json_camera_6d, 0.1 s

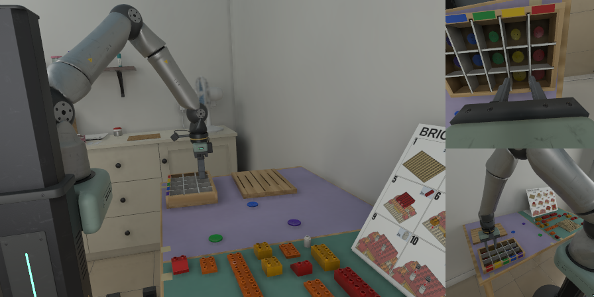R -78 92 1120, 6 98 21, -15 -20 97, 41. Base. Camera 369, -6 -98 -21
{"arm": {"position": [-0.078, 0.092, 1.120], "rotation": [-0.987, 0.087, -0.132, -0.147, -0.195, 0.970], "gripper": 0.041}, "base": [0.000, 0.000, 0.000]}

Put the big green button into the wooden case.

{"arm": {"position": [-0.077, 0.083, 1.113], "rotation": [-0.987, 0.088, -0.132, -0.147, -0.195, 0.970], "gripper": 0.049}, "base": [0.000, 0.000, 0.000]}
